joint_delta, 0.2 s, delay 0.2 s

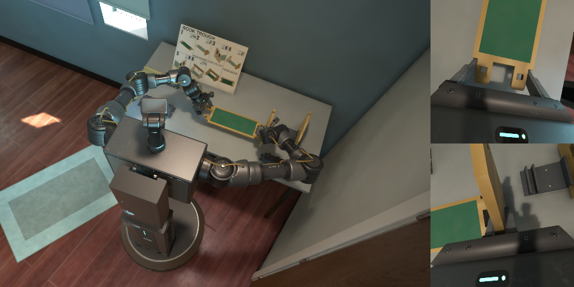R joints 86 69 -106 120 -44 -37 128, 534 -412 83, 61 0 -79, -3 -100 -2, 12. L joints 70 8 -78 76 -65 -5 58, 544 -75 50, -2 -54 -84, -100 2 0, 97. Torso joints 718. Base. Camera -431 -277 1569, 47 6 -88, 32 -94 10

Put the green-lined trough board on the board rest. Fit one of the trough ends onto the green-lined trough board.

R502481499509479479521488 L499498501502503498502490 B500500500
